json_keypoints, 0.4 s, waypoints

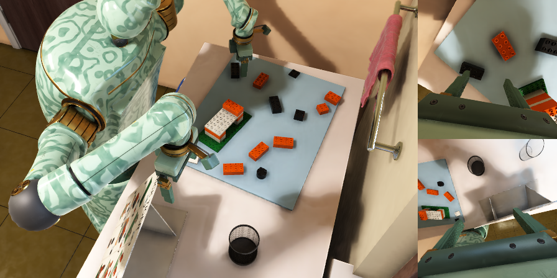R 442 -266 1052, 0 0 -100, 0 -100 0, 110. L 363 373 767, 0 -1 -100, 51 -86 1, 75. Base. Camera 701 -678 1868, -24 53 -82, 92 38 -2
{"right": {"points": [442.1, -265.9, 1171.8, 441.9, -200.8, 1051.8, 441.9, -330.8, 1051.7]}, "left": {"points": [363.4, 374.1, 886.8, 387.4, 331.6, 767.2, 338.9, 414.0, 766.4]}, "base": [0.0, 0.0, 0.000]}

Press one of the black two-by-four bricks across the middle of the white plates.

{"right": {"points": [442.3, -265.9, 1171.5, 442.1, -200.9, 1051.5, 442.1, -330.9, 1051.5]}, "left": {"points": [329.6, 400.3, 859.8, 346.8, 355.1, 740.0, 311.1, 443.7, 739.5]}, "base": [0.1, 0.0, 0.000]}
